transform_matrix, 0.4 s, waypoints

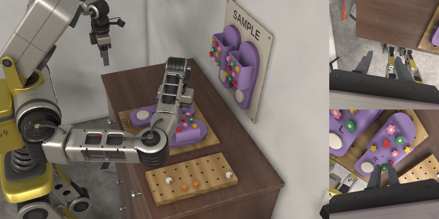R 475 -135 93, -1 0 -100, 82 -57 0, 18. L 333 252 140, 0 0 -100, -6 -100 0, 56. Base. Camera 100 -985 920, 28 71 -65, 93 -37 0
right matrix: 0.571 0.821 -0.006 0.475 0.821 -0.571 -0.004 -0.135 -0.007 -0.003 -1.000 0.093; gripper: 0.018
left matrix: 0.998 -0.058 -0.002 0.333 -0.058 -0.998 -0.001 0.252 -0.002 0.002 -1.000 0.140; gripper: 0.056
base: 0.000 0.000 0.000

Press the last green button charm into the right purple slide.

right matrix: 0.550 0.835 0.000 0.484 0.835 -0.550 -0.008 -0.121 -0.007 0.004 -1.000 0.094; gripper: 0.000
left matrix: 0.998 -0.058 -0.002 0.333 -0.058 -0.998 -0.002 0.252 -0.002 0.002 -1.000 0.140
